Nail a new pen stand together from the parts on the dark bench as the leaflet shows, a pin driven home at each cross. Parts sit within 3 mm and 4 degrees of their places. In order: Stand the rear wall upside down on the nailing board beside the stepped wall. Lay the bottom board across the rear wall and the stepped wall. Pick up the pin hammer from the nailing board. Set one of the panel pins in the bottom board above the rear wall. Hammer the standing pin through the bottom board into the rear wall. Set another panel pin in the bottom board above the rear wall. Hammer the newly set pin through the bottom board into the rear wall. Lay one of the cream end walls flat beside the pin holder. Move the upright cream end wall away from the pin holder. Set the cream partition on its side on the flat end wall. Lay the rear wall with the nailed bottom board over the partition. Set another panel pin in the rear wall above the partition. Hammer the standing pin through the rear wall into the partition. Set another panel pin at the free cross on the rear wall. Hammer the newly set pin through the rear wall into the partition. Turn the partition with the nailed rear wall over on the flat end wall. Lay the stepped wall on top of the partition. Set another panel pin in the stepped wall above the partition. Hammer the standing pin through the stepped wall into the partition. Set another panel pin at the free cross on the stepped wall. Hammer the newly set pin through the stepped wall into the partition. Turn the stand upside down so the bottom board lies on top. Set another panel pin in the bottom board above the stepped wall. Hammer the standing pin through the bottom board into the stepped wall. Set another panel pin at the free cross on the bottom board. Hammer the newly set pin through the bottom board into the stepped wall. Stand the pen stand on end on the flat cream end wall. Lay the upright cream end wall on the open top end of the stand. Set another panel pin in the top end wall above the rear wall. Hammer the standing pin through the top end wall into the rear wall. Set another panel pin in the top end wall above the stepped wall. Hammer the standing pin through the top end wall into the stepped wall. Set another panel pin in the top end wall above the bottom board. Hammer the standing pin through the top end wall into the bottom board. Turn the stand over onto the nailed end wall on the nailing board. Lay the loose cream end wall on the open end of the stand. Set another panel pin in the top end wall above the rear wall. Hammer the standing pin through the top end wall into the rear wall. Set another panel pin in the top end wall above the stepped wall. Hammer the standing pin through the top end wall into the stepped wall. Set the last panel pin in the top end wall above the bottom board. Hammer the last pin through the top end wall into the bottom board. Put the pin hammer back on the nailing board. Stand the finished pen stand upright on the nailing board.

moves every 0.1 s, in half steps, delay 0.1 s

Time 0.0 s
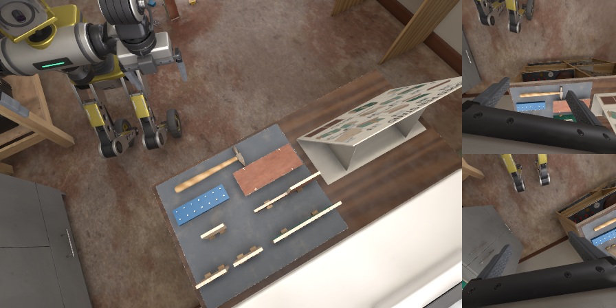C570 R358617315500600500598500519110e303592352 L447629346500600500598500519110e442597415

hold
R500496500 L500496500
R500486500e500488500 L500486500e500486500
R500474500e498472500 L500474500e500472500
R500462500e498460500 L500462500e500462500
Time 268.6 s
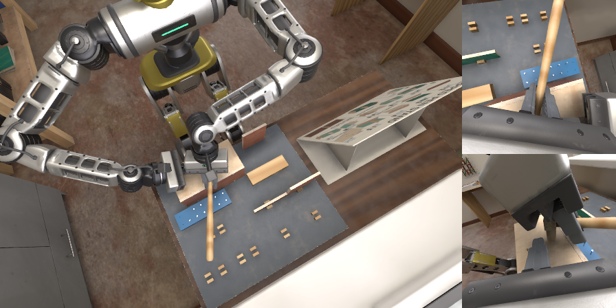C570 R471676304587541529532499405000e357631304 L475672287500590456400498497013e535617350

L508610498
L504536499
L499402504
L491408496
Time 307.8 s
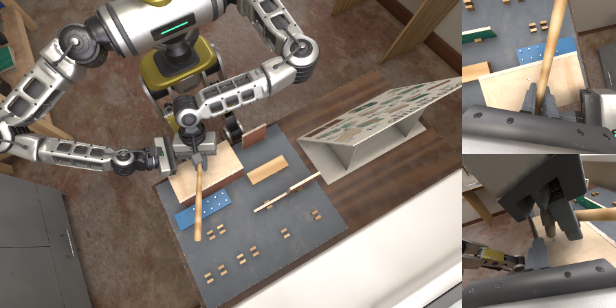C570 R464676316586542529532500405000e350628310 L468672301501594465400500497012e532616349

L491394496
L495448503
L500492500
hold
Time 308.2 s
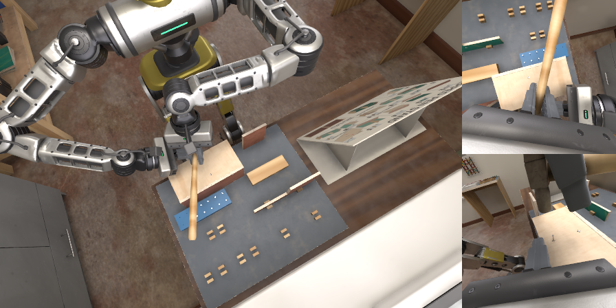C570 R464676316586541529532500405000e350628310 L467658301502593464400501496012e532609349

hold
hold
L500492498
L500486498500500498500
L500488498
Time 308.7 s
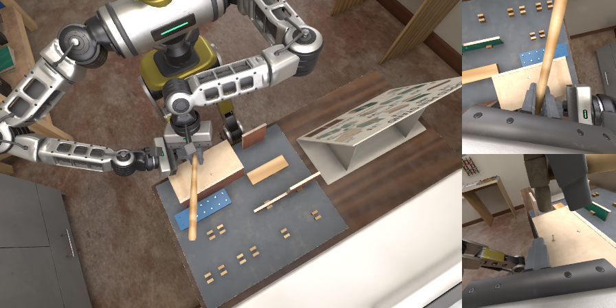C570 R464676316586541529532500405000e350628310 L467658301502593464400501497012e532609349

L502512500
L509610496
L514676497
L502544502
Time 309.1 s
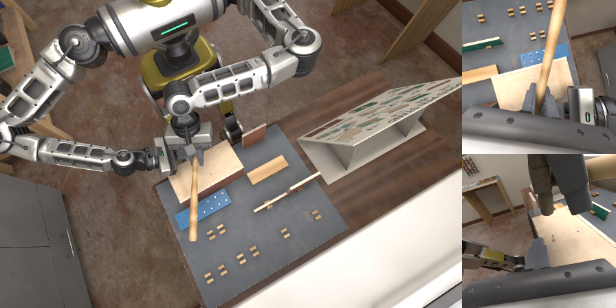C570 R464676316586541529532500405000e350628310 L467665300503593464400502496012e532612349

L497410505
R499502496500500500500 L495508487496502503500
hold
L504546499
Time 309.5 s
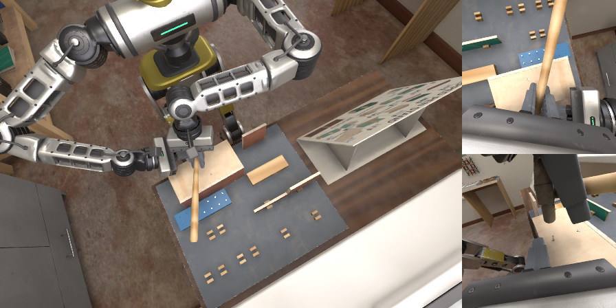C570 R464676315587541529532499405000e350628310 L467667300502593464400501497012e532614349

hold
hold
hold
L498484502
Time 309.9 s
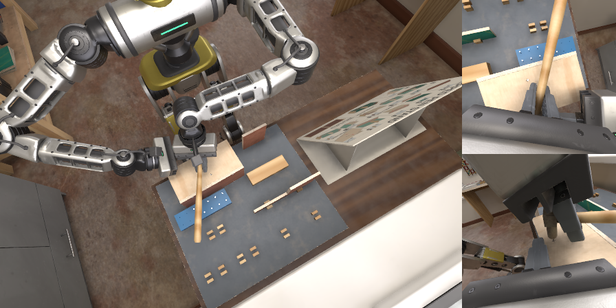C570 R464676316586541529532499405000e350628310 L467673300501594465400500497012e532617349

L498464502498498498500
L496442501
L494434501
L496442503
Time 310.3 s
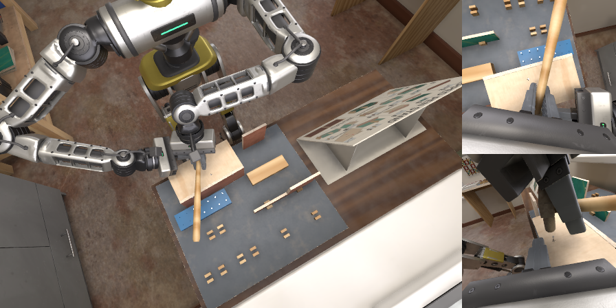C570 R464676315586541529532499405000e350628310 L467666300502593464400501496012e532614349

L498458502498500500500
L498476500
L500510500
L509610496
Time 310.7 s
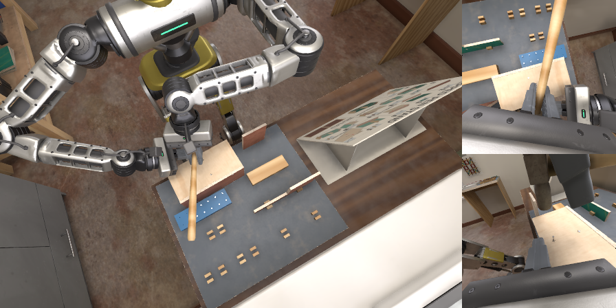C570 R464676315586541529532499405000e350628310 L467657300502593463400500496012e532609349

L515676495
L504542499500500500500
L499410506
L499490494e498490498
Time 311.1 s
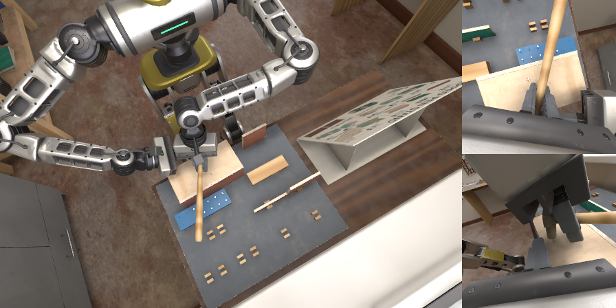C570 R464676316586541529532499405000e350628310 L468672301501594465400500496012e533617350

L508616500e499556504
L504536499e502514502
L500500498500500500500
L493510487495500503500
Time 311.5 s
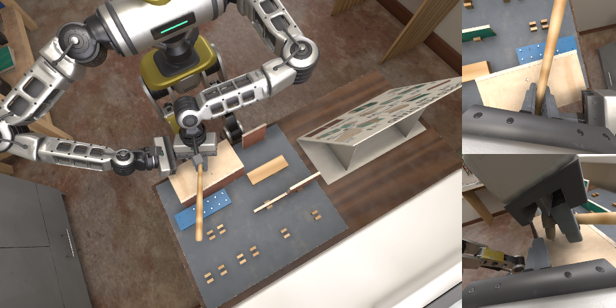C570 R464676316586541529532499405000e350628310 L468672301502594465400501496012e532617349

hold
hold
hold
L500502500
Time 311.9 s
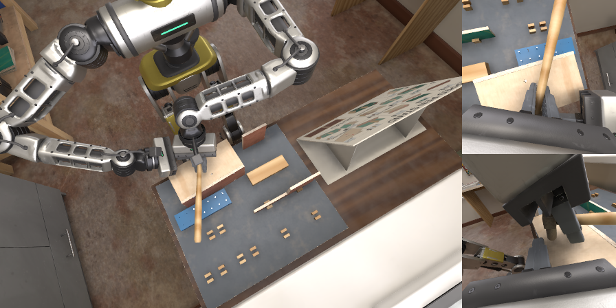C570 R464676315587541529532499405000e350628310 L467673299500593463400499496012e532617349

R500502500 L500486502
L500466502
L500444502
L499434504500502498500
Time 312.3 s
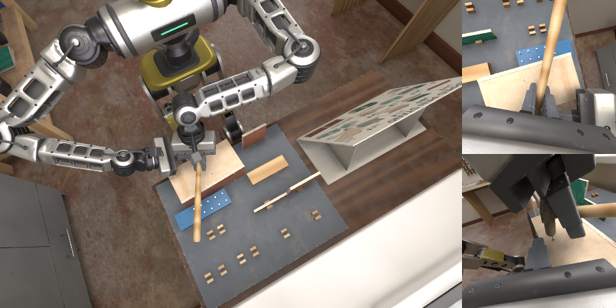C570 R464676315587541529532499405000e350628310 L467669300500593463400499496012e533616349

L499440504
L500458502
L500478500
L502510500
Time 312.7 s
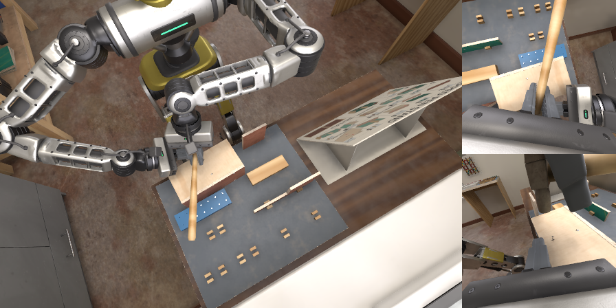C570 R464676315587541529532499405000e350628310 L467658300501593463400500497012e533610349

L507610496
L515676495
L504544501
L499414506
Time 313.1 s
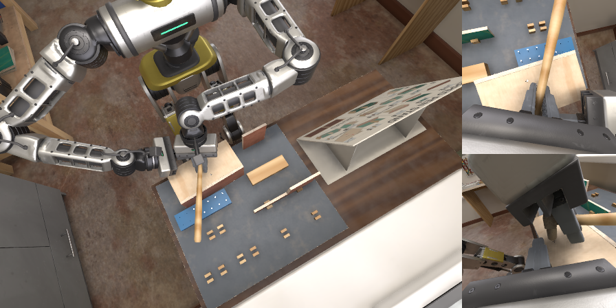C570 R464676316586541529532499405000e350628310 L468674300500593464400498497012e533618350

L496492493
L508616498
L504538501
L501414506
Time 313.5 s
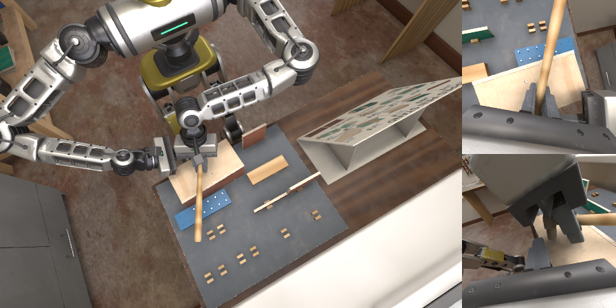C570 R464676316586541529532499405000e350628310 L468674300500593464400499497012e533619350

L491508487495502503500
hold
L502544498
hold
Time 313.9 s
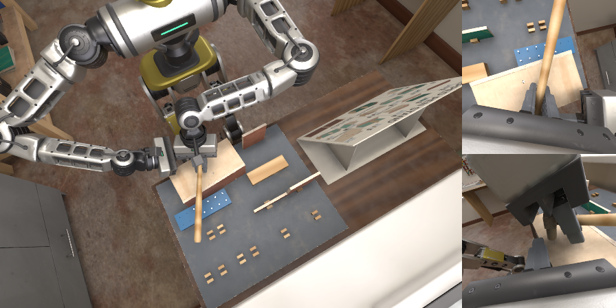C570 R464676315586541529532499405000e350628310 L467674299499593463400498498012e533619350

hold
R504494499 L502486502
R506488501 L503466504
R507494503 L501442504498498498500
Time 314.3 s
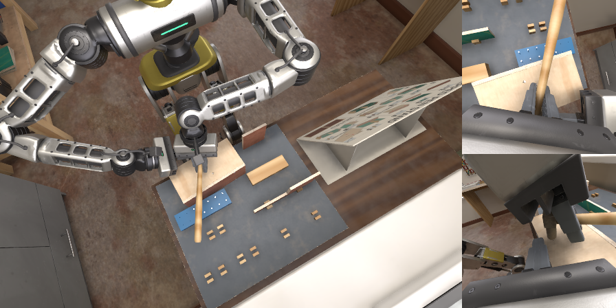C570 R464676315586541529532500405000e350628310 L468672299499593463400498498012e533619350

R505508503 L499432506498498498500
L499440506
R502504500 L501458504498500500500
L500478502
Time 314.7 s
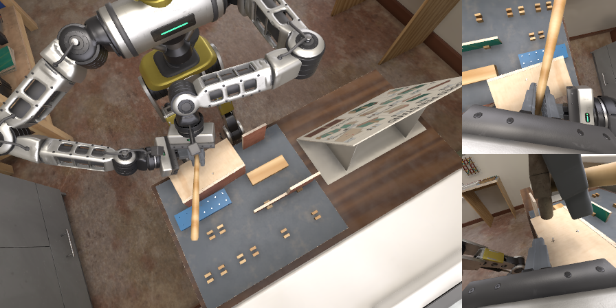C570 R465676316586541529532499405000e351628309 L468659301500592462400499497012e534612350

L500510500
L509610496
L515678495
L504544501500500500500e500520502
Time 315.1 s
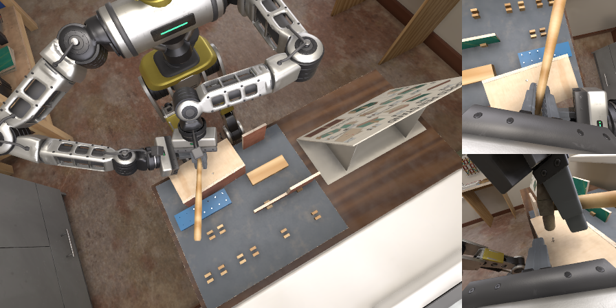C570 R465676316586541529532499405000e351628309 L469673300500592462400499497012e534616350

L499414506e494444493
L496492493
L508616500
L504538501
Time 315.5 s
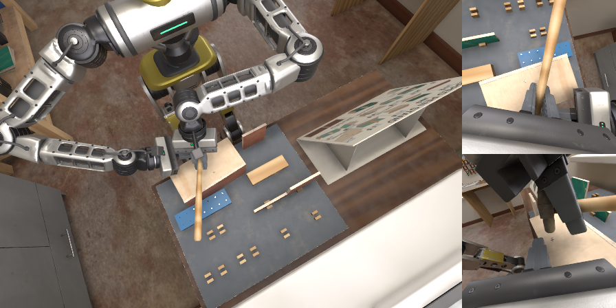C570 R465676316587541529532499405000e351628309 L468673300500592462400499497012e534616350

L499502496498500500500
hold
hold
hold
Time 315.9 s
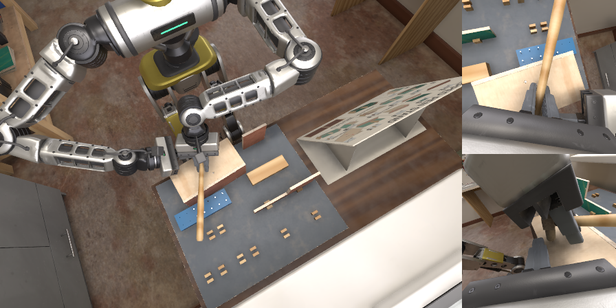C570 R465676316586541529532499405000e351628309 L468674300499592461400498497012e534619351

hold
R502498502500500502500 L500486500
R502496502 L498466502
R500502502 L498442502
R500510502 L497432505500500498500
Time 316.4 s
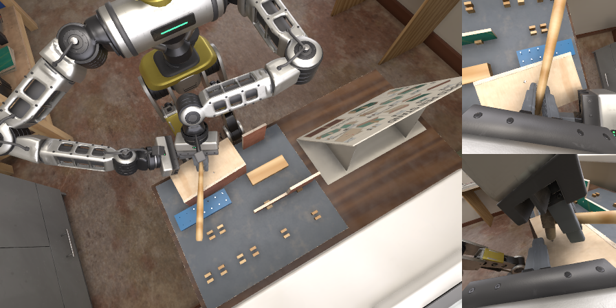C570 R465676316586542529532500405000e351627308 L468671300499592461400498497012e535618351

L496440503
L498458502
R498508498500500502500 L500478500
L502510500
